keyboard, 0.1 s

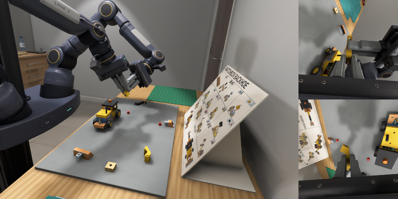R -76 205 645, 49 86 16, -87 47 13, 8. L -74 207 681, -50 42 -75, -48 -86 -16, 11. Base. Camera 369, 2 35 94, 100 -7 0

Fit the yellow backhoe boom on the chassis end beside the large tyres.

R> z11 L> x3
